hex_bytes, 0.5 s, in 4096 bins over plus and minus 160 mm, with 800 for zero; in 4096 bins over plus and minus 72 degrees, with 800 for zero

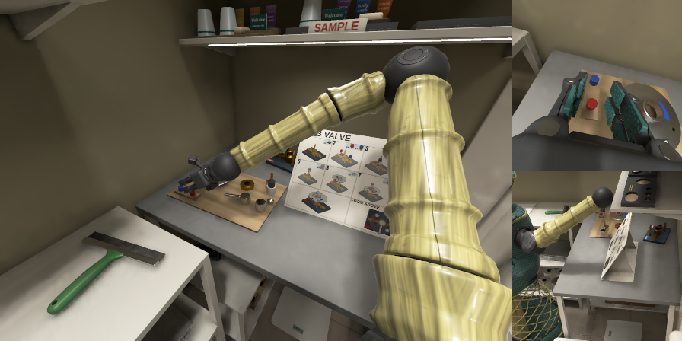R -245 417 605, -69 56 45, 54 0 84, 42. Base. Head -30 31. Camera 495, 0 52 86, 100 0 0

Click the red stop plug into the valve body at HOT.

7D28058388008008009F8800800800800800
